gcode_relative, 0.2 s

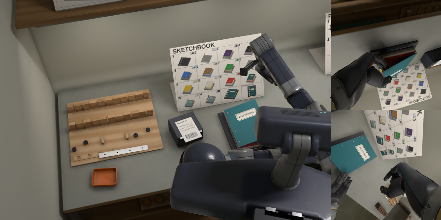R 621 17 290, -10 -65 -75, 73 47 -50, 9, tips 15 30 124, 15 64 126, 6 44 74, -10 40 66, -21 39 60. L 519 -2 89, 57 81 9, -16 1 99, 19, tips 15 -30 124, 24 -65 125, 6 -64 125, -10 -40 66, -21 -39 60. Base. Camera -494 141 1422, 61 18 -77, 23 -97 -4

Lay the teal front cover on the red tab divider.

T2 G91 G1 X10.7 Y-3.2 Z0.4 A0.2 B0.0 C-1.7 S21.3
T2 M100 (index) 0.2 0.9 0.1
T2 M100 (middle) 1.4 -0.7 0.5
